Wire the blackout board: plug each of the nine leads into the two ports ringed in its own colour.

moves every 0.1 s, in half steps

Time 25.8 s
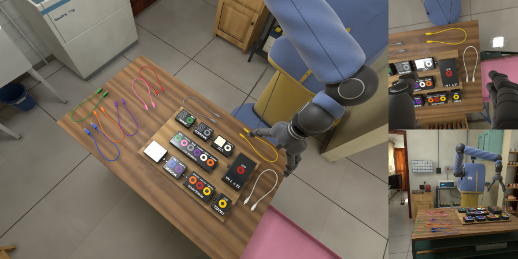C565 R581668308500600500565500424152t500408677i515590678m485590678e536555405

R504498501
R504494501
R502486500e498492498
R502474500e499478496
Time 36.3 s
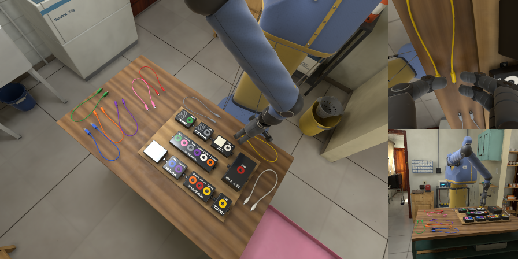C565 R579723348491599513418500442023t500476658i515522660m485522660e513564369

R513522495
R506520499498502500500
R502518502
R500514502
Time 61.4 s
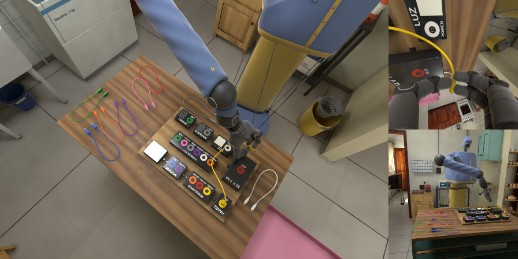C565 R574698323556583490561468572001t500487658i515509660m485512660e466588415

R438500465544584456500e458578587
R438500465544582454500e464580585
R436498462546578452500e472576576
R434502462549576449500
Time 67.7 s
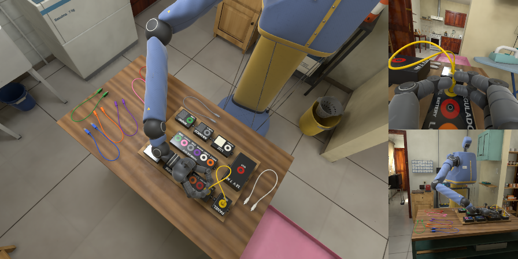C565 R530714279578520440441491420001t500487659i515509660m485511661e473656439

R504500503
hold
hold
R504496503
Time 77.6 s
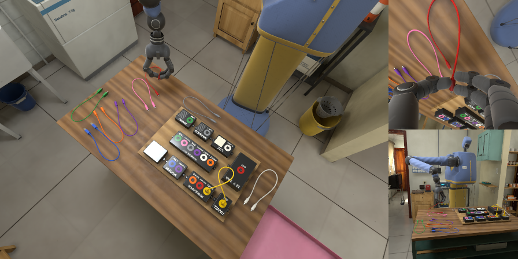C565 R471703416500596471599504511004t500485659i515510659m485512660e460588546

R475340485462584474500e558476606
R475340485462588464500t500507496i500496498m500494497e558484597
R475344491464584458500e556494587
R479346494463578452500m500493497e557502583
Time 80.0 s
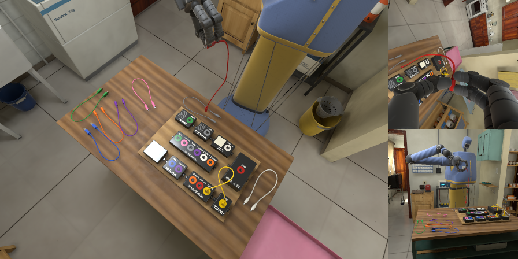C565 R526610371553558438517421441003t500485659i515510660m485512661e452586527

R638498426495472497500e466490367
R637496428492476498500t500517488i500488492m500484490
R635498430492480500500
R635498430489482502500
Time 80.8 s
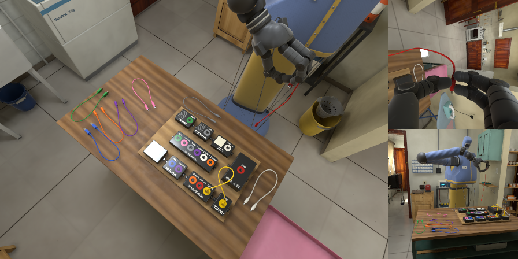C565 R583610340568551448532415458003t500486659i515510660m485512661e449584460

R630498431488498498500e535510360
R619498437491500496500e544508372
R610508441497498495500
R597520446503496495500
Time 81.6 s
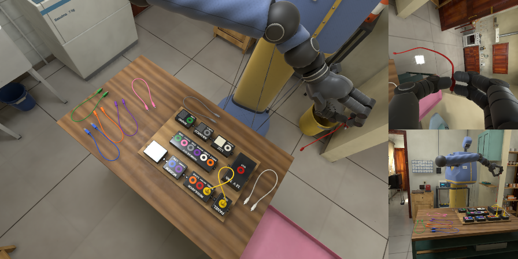C565 R624625316574549454528415455002t500486659i515510660m485512661e468593411

R521622478526506495500e524570472
R497614483528510491500e509572498
R460598488533518480500e486576538
R428596491541528468500e468588575
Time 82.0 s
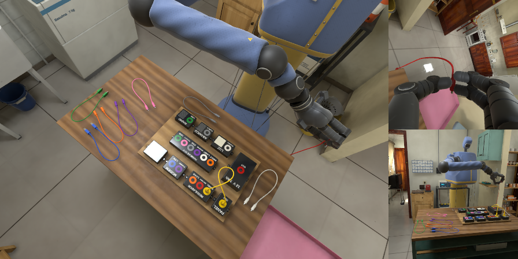C565 R623650312575552460518425436002t500486659i515510660m485512661e470608410

R401590496543532458500e458598608
R381590494545536452500e456596626
R377590493543536450500e464588627
R379592494541536451500e476582620
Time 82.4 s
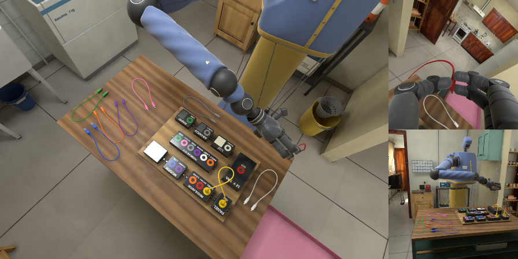C565 R599669310581540456477452415002t500486659i515510660m485512661e462627434

R385594495536532452500e488580610
R387598495534532452500e496574599
R393594494527528457500e501564584
R405586493519524465500e508558563
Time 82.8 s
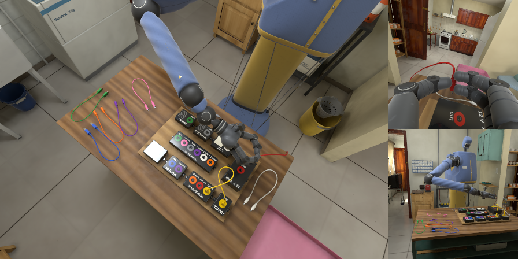C565 R574689309581524446447487416002t500486659i515510660m485512661e460641454

R436572485513518476500e514550533
R466558477507512487500e517540508
R499536473501506494500e517528487
R521520476t500520487i500485491m500482490
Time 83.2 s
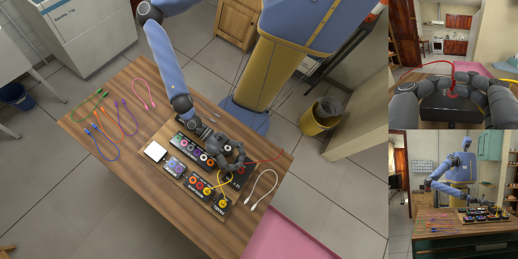C565 R565702304578518440439500420002t500486659i515510660m485512661e464650457

R526506483
R520498490
R511496496
R504496499t500520486i500484490m500481489
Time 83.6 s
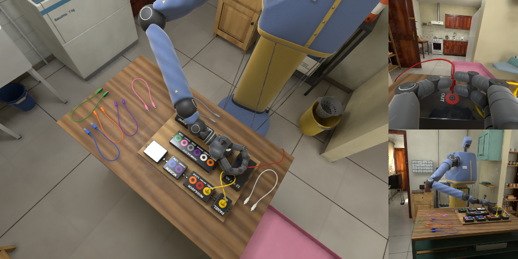C565 R568703302578518440439500421002t500486660i515510661m485512661e465652454

hold
hold
hold
hold
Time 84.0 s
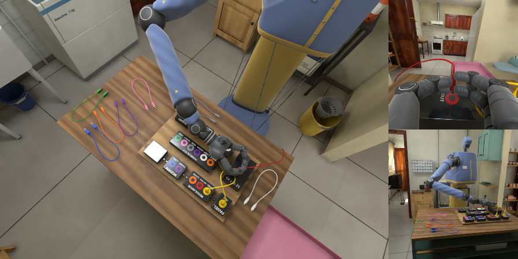C565 R568703301578518440439500421002t500486660i515510661m485512662e465652453

hold
hold
hold
hold
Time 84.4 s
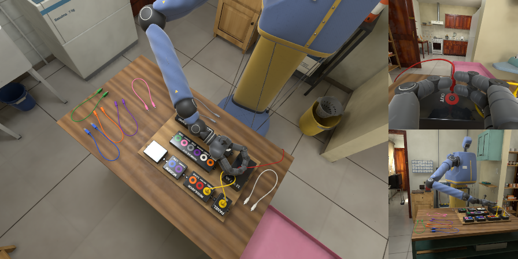C565 R568703301578518440439499421002t500486660i515510661m485512662e465652453

hold
hold
hold
hold
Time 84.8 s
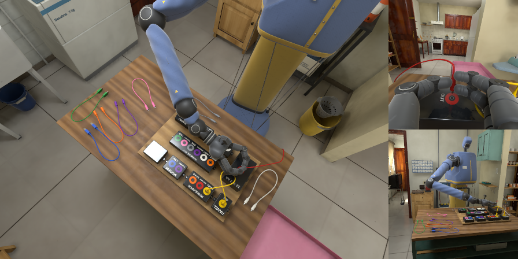C565 R568703301578518440439499421002t500486660i515510661m485512662e465652453

hold
hold
hold
hold
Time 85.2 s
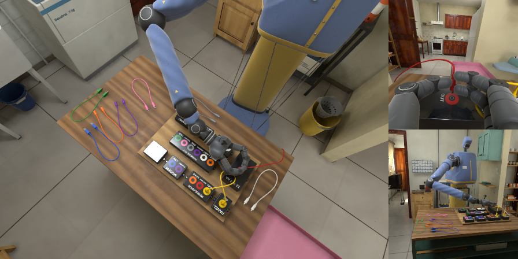C565 R568703301578518440439499421002t500486660i515510661m485512662e465652453

hold
hold
hold
hold
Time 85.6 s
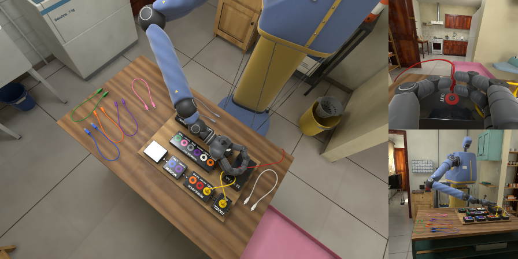C565 R568703301578518440439499421002t500486660i515510661m485512662e465652453

hold
hold
hold
R504488501
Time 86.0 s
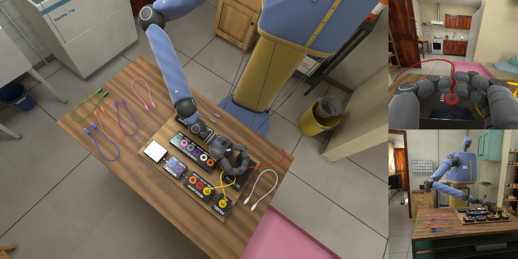C565 R568703301578518440439499421002t500486660i515510661m485512662e465652453

R504476501
R505456503499498504500
R511436506498496510500
R530412512496490520500e477440483
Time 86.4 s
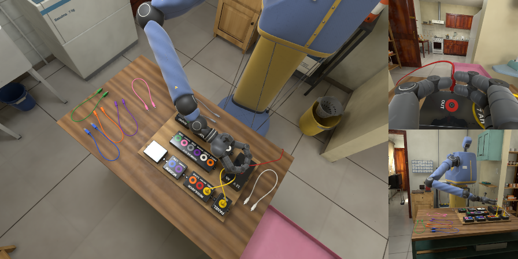C565 R569695302578520441440497420002t500486660i515510661m485512662e463648454

R555394521494482527500e474420468
R585384534491476533500e479414453
R609382547488472536500e488414440
R620384553486468540500
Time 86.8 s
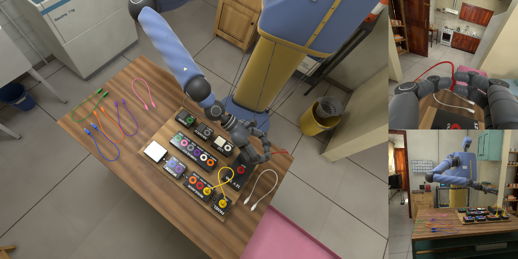C565 R585673309580534451455480413002t500486660i515510661m485512662e459631445

R626380554481466543500
R628382555475466544500e516404401
R624386554471466541500e525394397
R618386551467466542500
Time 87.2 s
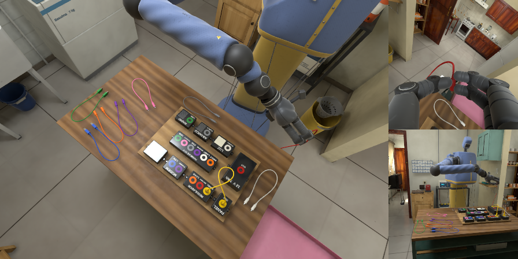C565 R607652319578549461482457411002t500486660i515510661m485512662e462611425

R614386550463466543500e546394393
R596394542464472538500e552422406
R571406531469478530500
R543424519478486520500
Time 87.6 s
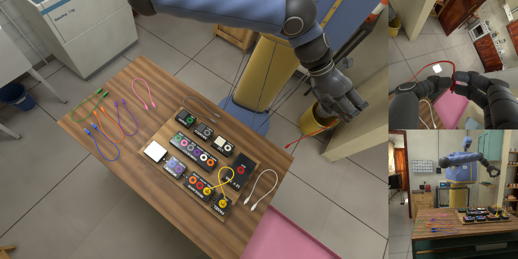C565 R628630328570560462515435425002t500486660i515510661m485512662e472592404

R519442508488492510500
R499468496496498501500
R491484486
R486496481
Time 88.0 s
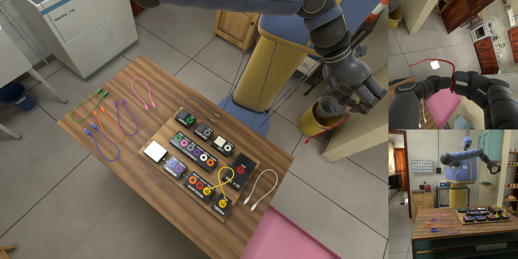C565 R631620329568562460523430432002t500486660i515510661m485512662e474585402

R483498474
R481498472
R483498474
R481498474
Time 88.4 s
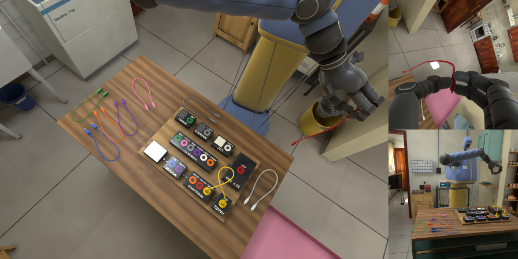C565 R626620323568562460523431432002t500486660i515510661m485512662e473587404

R481498474
R479496473
R481496474
R481498474
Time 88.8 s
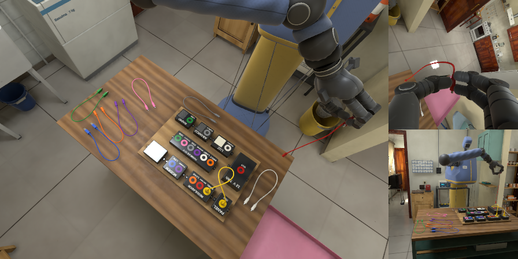C565 R621620317568561460523431432002t500486660i515510661m485512662e472588405

R483500474
R486506481e493502507
R491514486
R497536493
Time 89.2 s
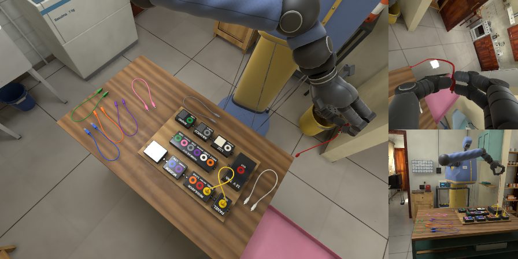C565 R617621312568562460523431432002t500486660i515510661m485512662e471588406

R500560498
R502578500
R502580500e496550511
R504564503
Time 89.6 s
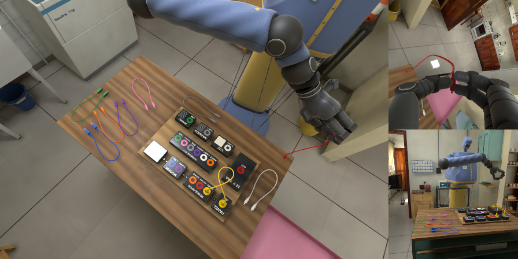C565 R617636311568561460523431432002t500486660i515510661m485512662e471598407

R504540503
R504518503
R504504501500500502500
hold
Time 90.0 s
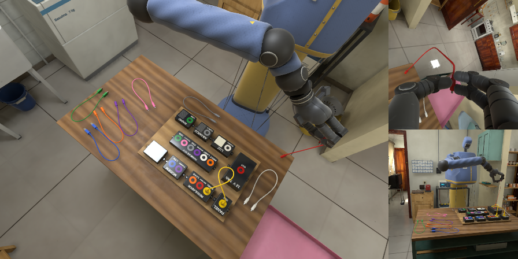C565 R616642312568561460523430432002t500486660i515510661m485512662e471601408

hold
hold
hold
R504498503
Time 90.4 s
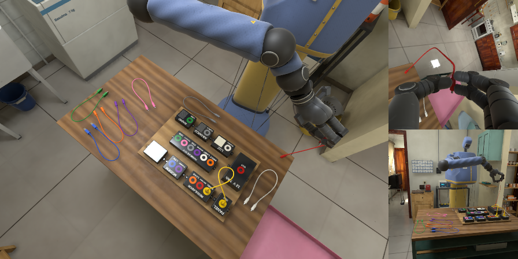C565 R616642311568562460523431432002t500486660i515510661m485512662e471601407

R505498505
R508500510498498500500
R518500514496496499500
R529500518495492497500
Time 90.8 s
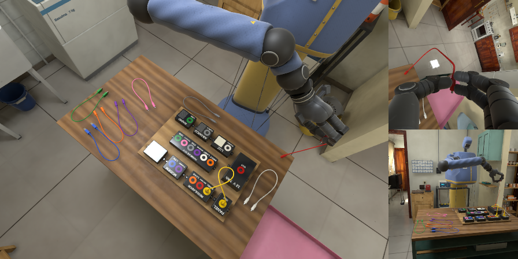C565 R619642313569561460524429434002t500486660i515510661m485512662e471602408

R544498523491488496500
R560500527488486498500
R576498526489484496500e519520477
R589500526491482494500
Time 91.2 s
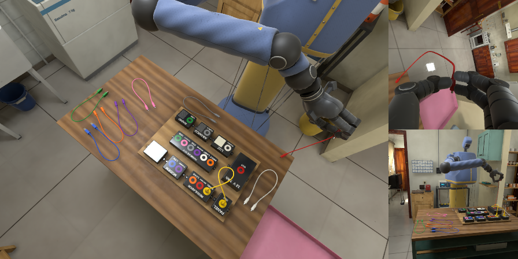C565 R630642318574556463528424441002t500486660i515510661m485512662e474606404

R590502520493484494500
R583506515495486495500
R562518508499490496500
R532536502505496497500
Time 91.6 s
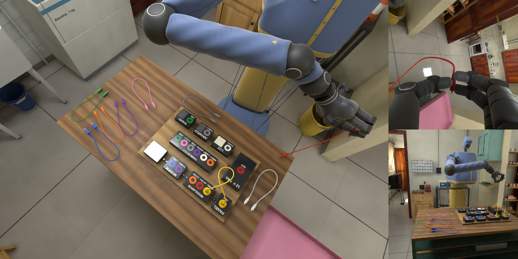C565 R647646321580553470531422446002t500486660i515510661m485512662e482612395

R485554493515508495500e492532519
R438566485524518493500
R389572482532528482500
R357574479541538470500
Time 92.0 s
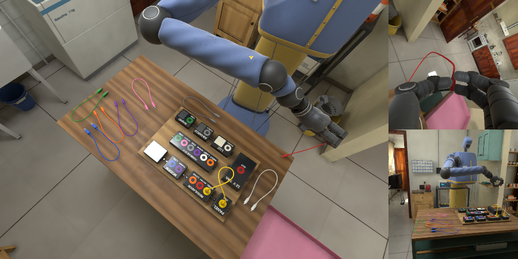C565 R630660318580551468514432428002t500486660i515510661m485512662e476621406

R343576478545544460500e430576651
R343576480544544456500e442570654
R349576481540542455500e458566645
R357576481538538455500e473564631
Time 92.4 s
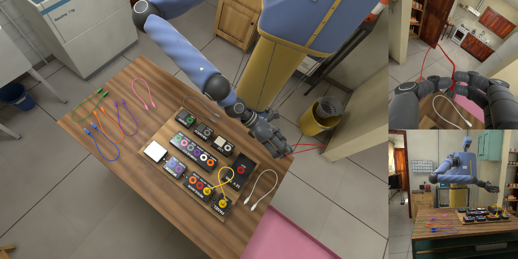C565 R597676313582537457471461413002t500486660i515510661m485512662e464636437

R363578482534536454500e485558615
R365580481530534455500
R381578482522530462500
R404574482517524469500
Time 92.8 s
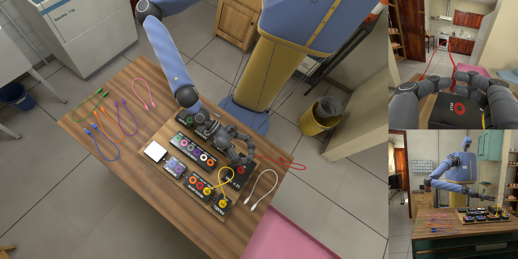C565 R572691309580524446446489416002t500486660i515510661m485512662e462648458

R445562479510516480500
R481552474507510487500e517534497
R512532472501506494500
R526516475
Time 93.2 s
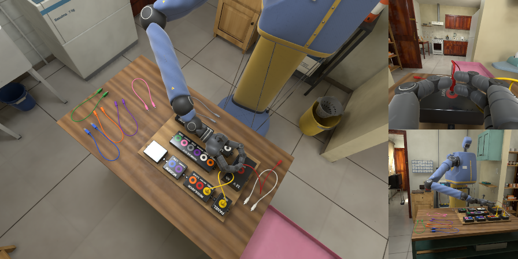C565 R565703304578517440439501421002t500486660i515510661m485512662e466655459

R528504485
R518498491
R509496498
hold
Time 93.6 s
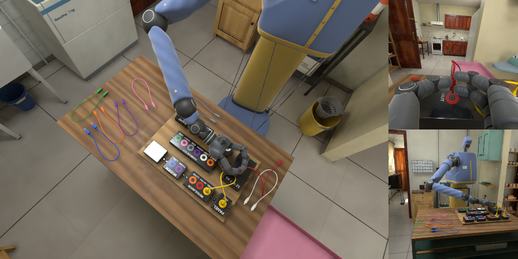C565 R568703302578518440439500421002t500486660i515510661m485512662e467657456

hold
hold
R502500500
R500504502497500495500
R497506505495500493500
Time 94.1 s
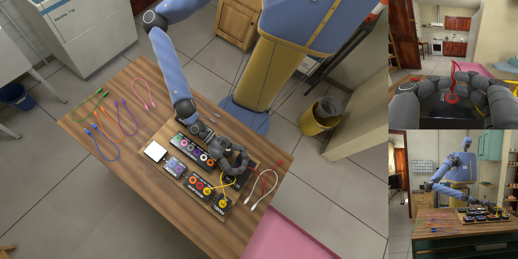C565 R568704302578515440439501421002t500486660i515510661m485512662e468658456

R497508505495500495500
R499508504
R504508501
R507506497
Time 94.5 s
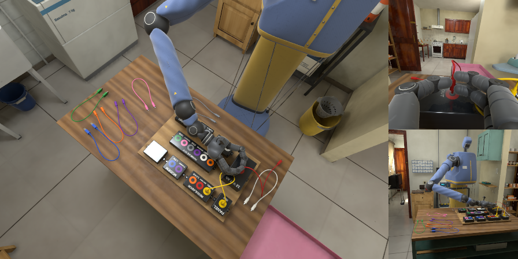C565 R567706302579513439439500421002t500486660i515510661m485512662e469660457

R507506497
R507506497
R504508499
R502508502
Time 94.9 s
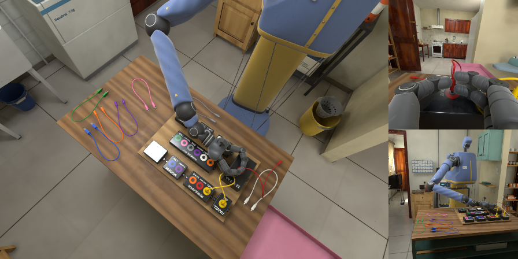C565 R568708302579513439439500421002t500486660i515510661m485512662e470661456

R500510502
R504496503
R504492503
hold
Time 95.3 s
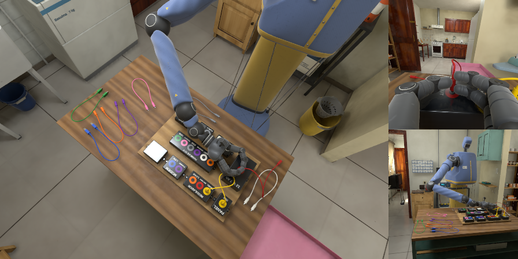C565 R568708302578513439439500421002t500487660i515510661m485512662e470662457

hold
hold
hold
hold
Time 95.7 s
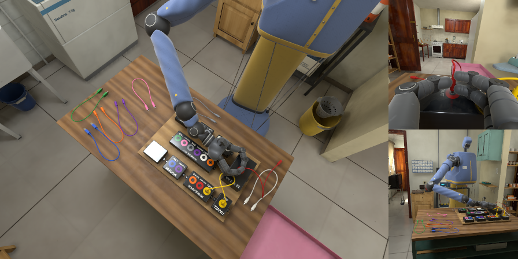C565 R568707302579513439439500421002t500487660i515510661m485512662e470661457

R502500502500500498500
R500502502499502496500
R500504502497502493500
R501506504
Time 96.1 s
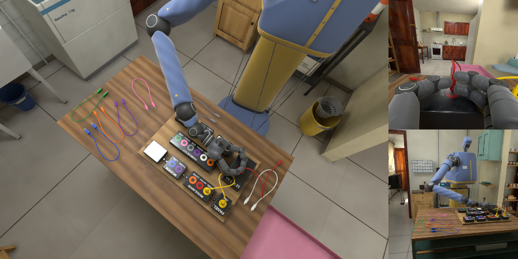C565 R567708302578509439438501421002t500487660i515510661m485512662e471663458

R502508502
R504510503
R503512505
R503516505
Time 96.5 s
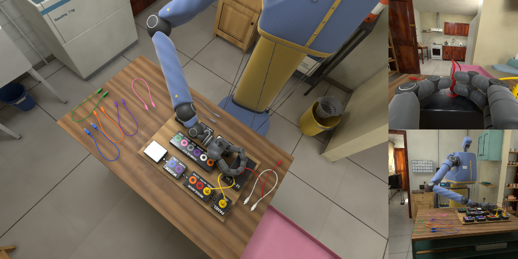C565 R567708302578509438438500421002t500487660i515510661m485512662e471664458

R504520503
R501524504
R501528504
R502530502
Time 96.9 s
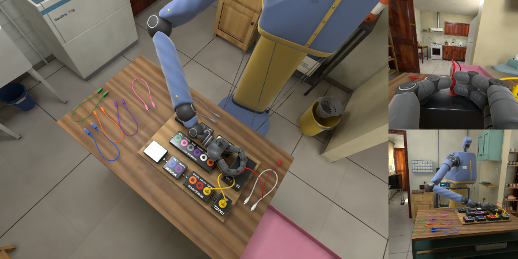C565 R567709302578509438438499421002t500486660i515510661m485512662e471664457

R502534502
R502538502
R502500500502500498500
hold
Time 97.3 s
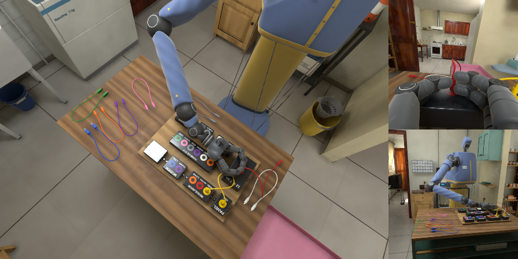C565 R567709302578511438438497421002t500486660i515510661m485512662e471664457

hold
hold
hold
hold
R504496503500500500500
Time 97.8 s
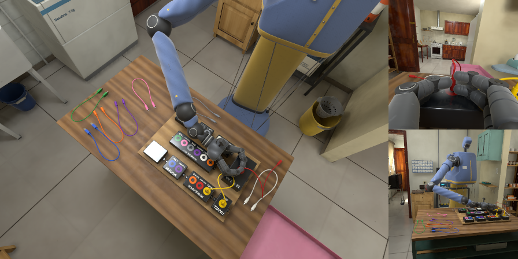C565 R567709302578510438438498421002t500486660i515510661m485512662e471664458

hold
hold
hold
Rm500481488
R502498502503500495500t500513490i500490493m500488492
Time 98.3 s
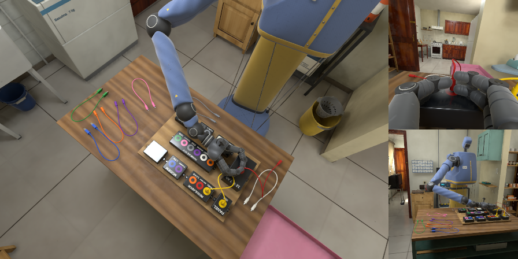C565 R567709302578511438438497421002t500486660i515510661m485512662e471664458

R502500502506500493500t500500496i500503497m500501496
Rt500491499i500511499m500510498
Rt500489500i500513500m500511498
Rt500489501m500511500
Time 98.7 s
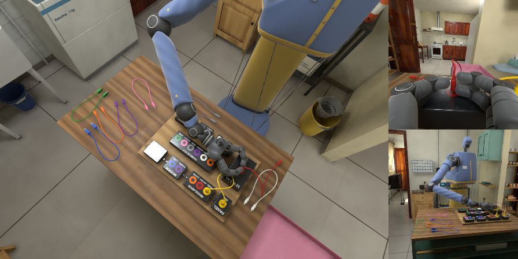C565 R568709302578510439439500421015t500480658i515518660m485517659e471664458

Rt500495500m500510500
Rt500499500i500501500
Rm500506501
R500502502
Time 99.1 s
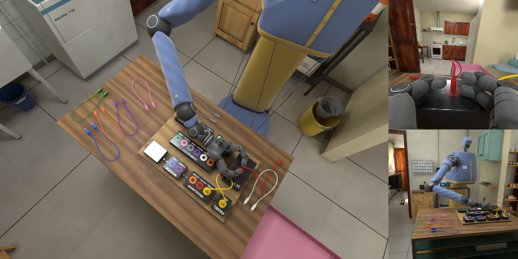C565 R568709302578510439438500421025t500476659i515523660m485525659e471664458

hold
Rm500503501
Rm500502501
hold
R497502504m500501501
R488502510m500500501
R478502516500500498500
